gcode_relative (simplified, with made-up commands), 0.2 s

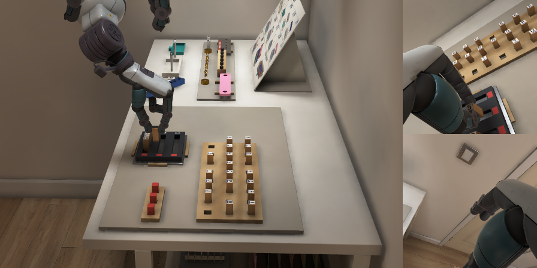R 669 -182 522, 0 0 -100, 100 0 0, 119, tips 21 -14 152, 30 130 154, 6 130 155. L 584 274 103, 1 2 -100, -97 -26 -1, 1, tips 21 -42 153, 25 -72 155, 9 -55 80. Camera 984 -1036 768, -19 87 -45, 98 21 -1

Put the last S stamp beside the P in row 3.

T2 G91 G1 X-18.3 Y-0.5 Z-13.9 A0.0 B0.0 C0.0 S0.0
